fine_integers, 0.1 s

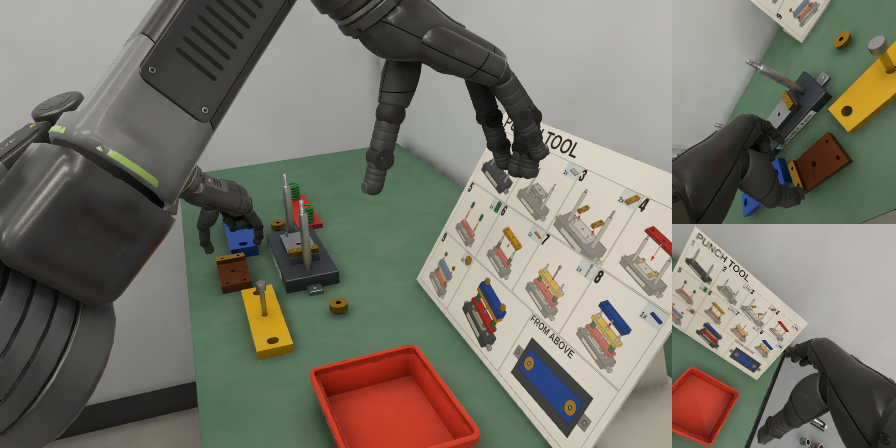R 614 -249 327, 0 0 -100, 100 0 0, 96, tips 15 -12 123, 21 106 124, 4 106 125, -13 107 122, -28 104 102. L 470 272 61, 1 30 -95, -100 2 -1, 45, tips 15 -6 124, 15 -87 125, 6 -44 74, -10 -40 66, -21 -39 59. Base. Camera 420 -660 483, 22 89 -40, 96 -27 -7
61434,-24857,32731,-22203,-22192,28,9600,1496,-1203,12307,2111,10565,12424,396,10633,12532,-1254,10669,12162,-2814,10437,10222,46986,27175,6126,-20365,20659,3103,4468,1469,-575,12439,1503,-8706,12544,634,-4379,7404,-994,-4050,6556,-2137,-3872,5919,0,0,0

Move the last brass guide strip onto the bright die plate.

61432,-24833,32746,-22209,-22199,39,9600,1492,-1200,12307,2113,10562,12425,393,10631,12533,-1256,10666,12164,-2815,10434,10224,46560,28626,5427,-19405,19686,4667,4467,1464,-584,12440,1510,-8638,12534,635,-4379,7414,-1004,-4077,6492,-2069,-3890,5889,0,9,2
